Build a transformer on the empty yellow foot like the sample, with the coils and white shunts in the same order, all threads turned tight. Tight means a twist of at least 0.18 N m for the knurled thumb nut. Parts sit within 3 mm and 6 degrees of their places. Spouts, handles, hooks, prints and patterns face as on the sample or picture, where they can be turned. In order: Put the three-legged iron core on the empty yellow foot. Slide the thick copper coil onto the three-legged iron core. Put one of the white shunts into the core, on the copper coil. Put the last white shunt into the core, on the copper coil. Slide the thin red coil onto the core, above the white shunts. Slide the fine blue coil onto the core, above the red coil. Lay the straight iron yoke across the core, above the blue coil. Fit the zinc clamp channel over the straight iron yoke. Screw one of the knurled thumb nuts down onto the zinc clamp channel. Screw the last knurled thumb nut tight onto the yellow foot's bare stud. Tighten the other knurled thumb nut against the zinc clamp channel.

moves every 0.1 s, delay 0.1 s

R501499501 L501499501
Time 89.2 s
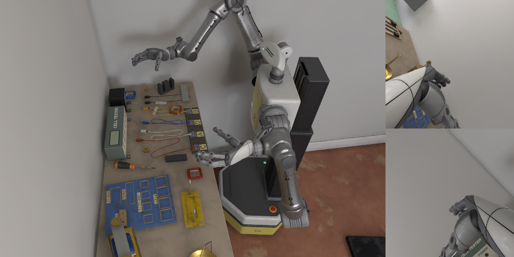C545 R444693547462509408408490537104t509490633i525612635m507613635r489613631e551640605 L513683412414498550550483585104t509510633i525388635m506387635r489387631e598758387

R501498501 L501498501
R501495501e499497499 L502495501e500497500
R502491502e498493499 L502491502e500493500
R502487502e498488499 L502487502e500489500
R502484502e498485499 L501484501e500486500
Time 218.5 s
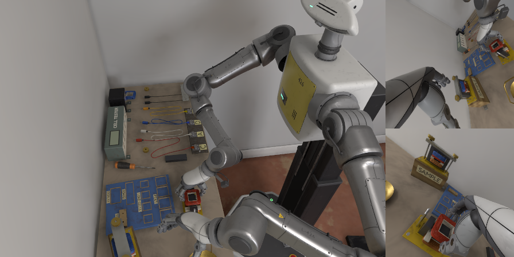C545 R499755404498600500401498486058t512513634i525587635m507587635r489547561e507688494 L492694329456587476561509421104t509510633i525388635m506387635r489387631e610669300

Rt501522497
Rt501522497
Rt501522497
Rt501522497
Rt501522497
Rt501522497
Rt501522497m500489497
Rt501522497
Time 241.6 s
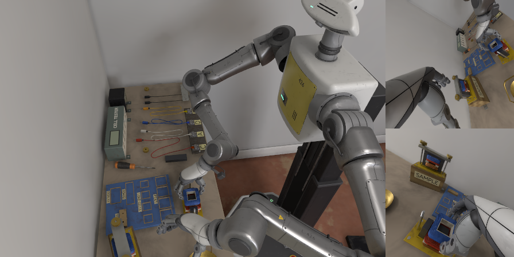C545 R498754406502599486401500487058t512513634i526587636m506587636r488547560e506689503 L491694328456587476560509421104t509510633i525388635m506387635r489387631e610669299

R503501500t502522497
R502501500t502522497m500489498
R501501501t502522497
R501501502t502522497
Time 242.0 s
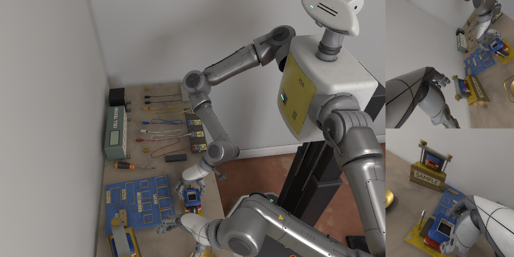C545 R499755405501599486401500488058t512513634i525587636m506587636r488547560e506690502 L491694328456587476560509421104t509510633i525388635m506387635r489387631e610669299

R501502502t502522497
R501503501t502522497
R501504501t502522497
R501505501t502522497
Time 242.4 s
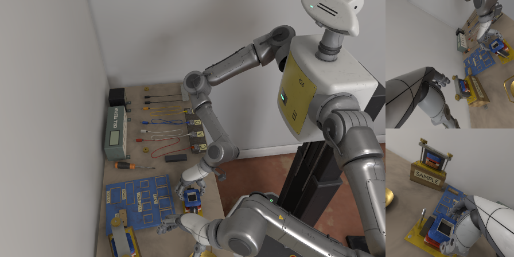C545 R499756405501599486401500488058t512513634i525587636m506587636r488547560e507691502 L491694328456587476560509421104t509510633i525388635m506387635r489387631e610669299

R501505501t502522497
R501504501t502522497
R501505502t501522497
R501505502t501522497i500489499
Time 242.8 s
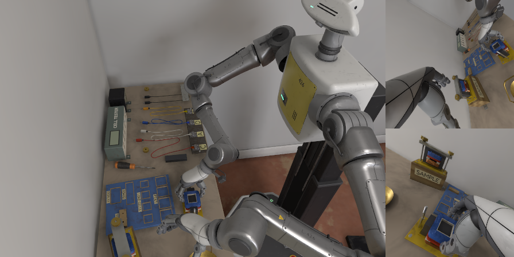C545 R499759405501599486401500488058t512513634i525587636m506587636r488547560e508692502 L491694328456587476560509421104t509510633i525388635m506387635r489387631e610669299

R501505501t501522497
R501504501t501522497e500500498
Rt501522497e499498498
R501499501t501522497
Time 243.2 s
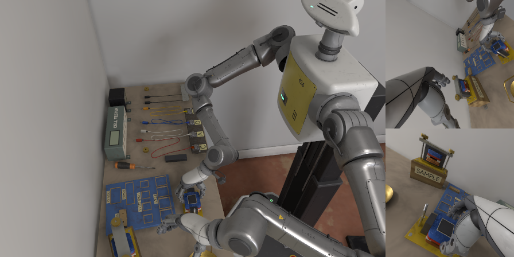C545 R499760405501599486401499488058t512513634i526587636m507587636r488547560e508692502 L492694328456587476560509421104t509510633i525388635m506387635r489387631e610669299

Rt501522497
Rt501522497
Rt501522497
Rt501522497
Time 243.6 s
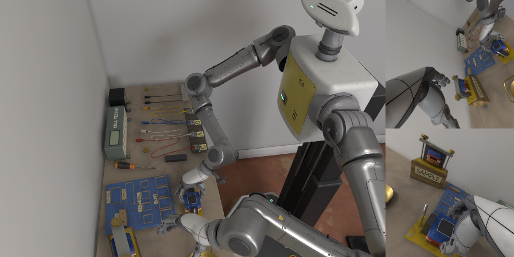C545 R499760405501599486401500488058t512513634i526587636m507587636r488547560e508692501 L491694328456587476560509421104t509510633i525388635m506387635r489387631e610669299

Rt502522497
Rt502522497
Rt502522497 Lr500507501
Rt502522497 Lr499535497
Rt502522497 Li501500500r499565471
Rt502522497 Lr500557448
Rt502522497 Lr500530447
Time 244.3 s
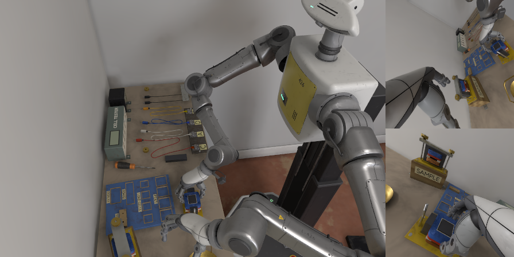C545 R499760405501599486401500488058t512513634i526587636m507587636r488547560e508692501 L491694328456587476560509421104t509510633i525388635m506387635r489442615e610669299

Rt502522497 Lr501506473
Rt502522497 Lr501501492
Rt502522497 Lr501500496
Rt501512499i499494499m500494499e502503500 Lt501495501i500504501m500503500
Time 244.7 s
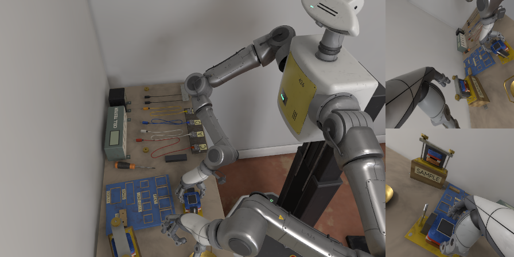C545 R499760405501599486401500488058t512513634i526587636m507587636r488547560e508692501 L491694328456587476560509421104t509510633i526388635m506387635r489457575e610669299

Rt500501500i500499500m500499500 Lt501492501i500507501m500507500
Rt500499500i500501500m500501500 Lt502489500i500510500m500510500
Lt502490500i500510500m500510500
Rt500500499i500501500m500501500 Lt502491500i500510499m500510500
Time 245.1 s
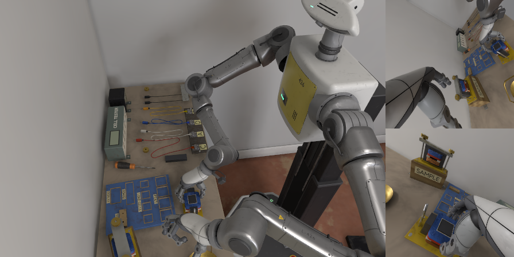C545 R499760405501599486401500488061t512511634i526588636m507588636r488547560e508693502 L491694328456587476560509421087t510500634i526398636m506396635r489457572e610669299

Rt500499500i500501500m500501500 Lt502491500i500510500m500511500
Rt499496500i500505500m500505500 Lt502490500i500510500m500511500
Rt499495501i500506500m500506500r500498505 Lt502489500i500510500m500511500
Rt500498500m500504500r501497507 Lt502490500i500510500m500511500
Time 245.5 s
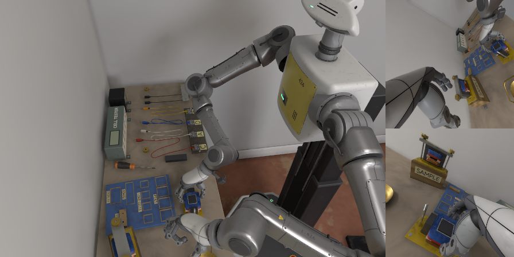C545 R499760405501599486401500488067t512508634i526591636m507592636r488547560e508693502 L491694328456587476560509421062t512488634i526410636m506410635r490457572e610669299

Rr501497507 Lt500493500i500504500m500504500r500500499
Rr500499506 Lt500502500
Rt500501500i499500500r500500504 Lt500501500i500502500m500502500
Lt500498500i500502500m500502500
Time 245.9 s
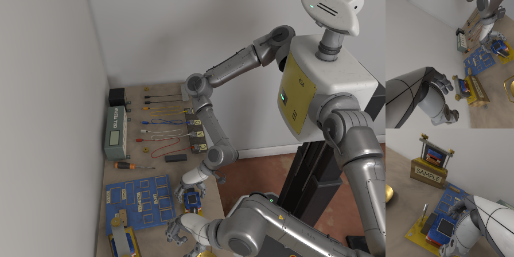C545 R499760405501599486401500488071t511507634i526595636m507594636r489543569e508693502 L491694328456587476560509421050t513482634i526416636m506416635r490457571e610669299

Rr500500501 Lt501481497i499509499m500509498r500500498
Lt500499500i500501500m500501500r500500501
Rr500500501 Lt500502500r500500501
L501500505
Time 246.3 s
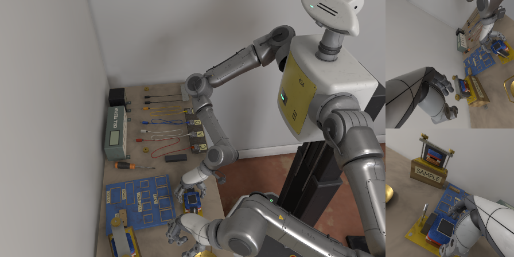C545 R499760405501599486401500488071t512508634i525595635m507594636r489544571e508693502 L491694328456587476560509421037t515475633i525421635m506421635r490457571e610669299

L501502512500501501500
L500506523501503501500
L499512537502505502500
R501495501 L497515547503506502500
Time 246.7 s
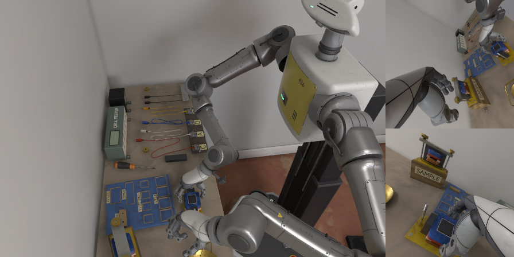C545 R499760405501599486401500488071t512508634i525595635m507594636r489544572e508693502 L491696334455586478558510419043t514479634i526419636m506419635r490457571e608673300

R500487501 L497516552503507503500
R501476506 L498517553503507503500
R502465516500500502500e490484513 L498518553503507503500e480536516
R504463530500500504500e489482524 L498517554503507503500e479536519
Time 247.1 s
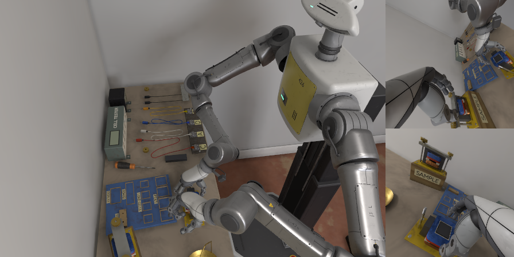C545 R499754407501599486401499488070t512508634i525595635m507594636r489544572e506689505 L489704356450585486550515415044t514479634i526419636m506419635r490457571e601686305

R505473545500501506500e493487536 L498517554503507502500e479535521
R506485555500501508500e499493545 L498517554503507502500e478533522
R506492559500501508500e502496548 L497518553503507501500e478531524
R506494559500500508500e505495549 L497519552502507500500e476529525
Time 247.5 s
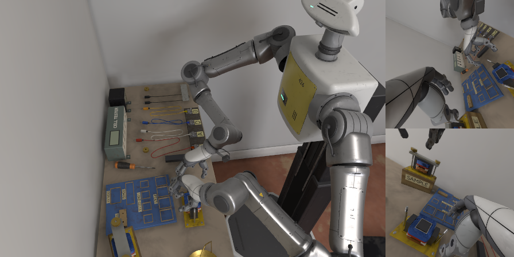C545 R501743425491599486401489489070t512508634i525594635m507594636r489544572e505686522 L488711378446584494541520411044t514479634i526419636m506419635r490457571e592701314

R507494558501500508500e508494550 L497520551502507499500e475526527
R507495558501501508500e511493549 L497520550501507497500e473523528
R506495558501501508500e514491550 L497520550501506496500
R507497559502501508500e517490550 L497522551500506494500
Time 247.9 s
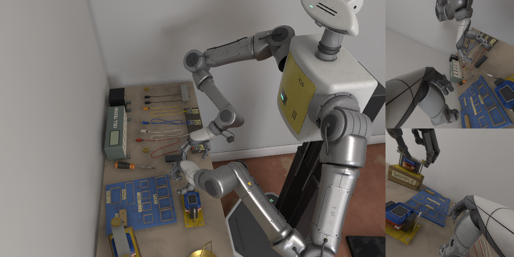C545 R502741449479597486403478490070t512508634i525594635m507594636r489544572e509683544 L486720400449586501532521408044t514479634i526419636m506419635r490457571e581711326

R507499559503501508500e519489549 L496523551500506493500
R507500559504501507500e521486548 L496523550499506492500
R506502558504501507500e524485546 L496524549499506490500
R506503557505501507500e526483544 L495524548499505489500
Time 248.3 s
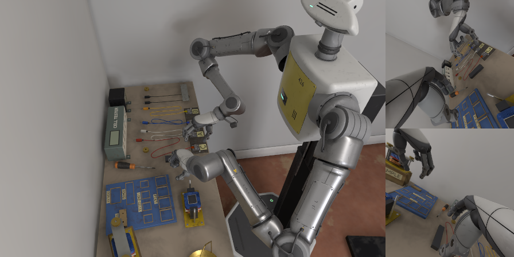C545 R504740474468594490406467490070t512508634i525594635m507594636r489544572e518677564 L484731421459591504527517405044t514479634i526419636m506419635r490457571e568716340

R506504556506502506500e526482540 L495524548499505489500
R506504556506502506500e527480537 L496524548498506489500
R506505555507502506500e527479535 L496525548498506489500
R506506555507502506500e533482534 L495525547498505489500
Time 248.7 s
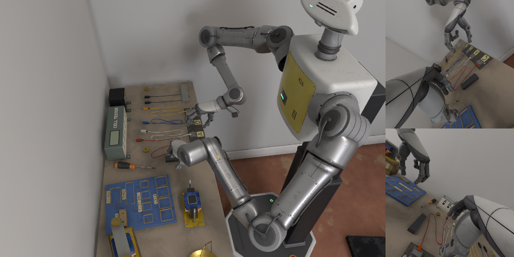C545 R506742498459591498409459489070t512508634i525594635m507594636r489544572e530669580 L483742442475597504521510403044t514479634i526419636m506419635r490457571e554717356

R506507555507502506500e538484534 L495524547499505489500
R507507555508502506500e535483529 L496525547499505489500
R506507553508501506500e527480522 L496527546499505489500
R505506546507501505500e525483518 L496527538499504491500
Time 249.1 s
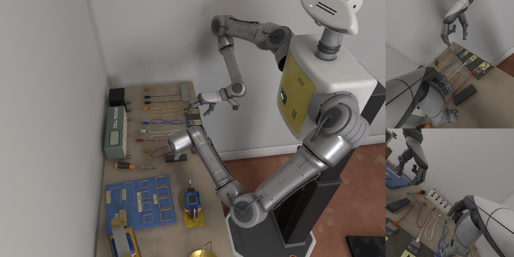C545 R508745522452587509413453486070t512508634i525594635m507594636r489544572e545662592 L481754462492600503515504401044t514479634i526419636m506419635r490457571e543715374

R503504533504501503500e523489514 L498526523499502495500
R503501519503501502500e515495508 L500520509500501498500
Re506499503 L501511500
L501503498
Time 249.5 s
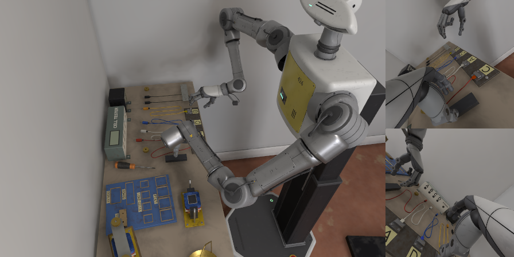C545 R509746535448584514415450484070t512508634i525594636m507594636r489544572e552659597 L480764471500600501511501401044t514479634i526419636m506419635r490457571e541715382

R501499498
hold
hold
L501499499
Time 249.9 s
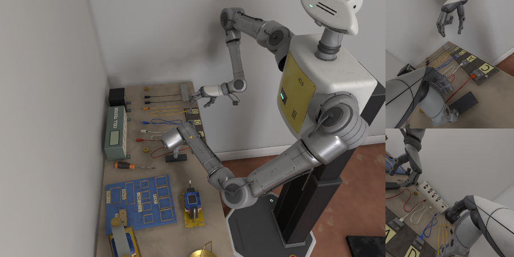C545 R509746535448584515415450484070t512508634i525594636m507594636r489544572e552659597 L480764471500600502511502401044t514479634i526419636m506419635r490457571e541715383

hold
hold
R501498497 L501499497
hold
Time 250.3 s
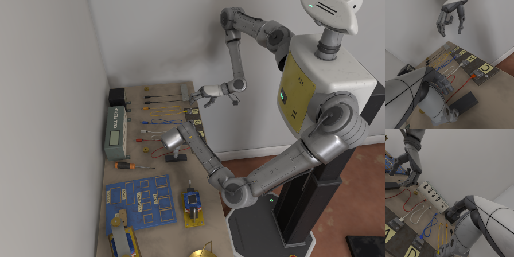C545 R509746535448584515415450484070t512508634i525594636m507594636r489544572e552659597 L480764471500600502511502401044t514479634i526419636m506419635r490457571e541715382

R501499498
L501499499
hold
hold
L501503499
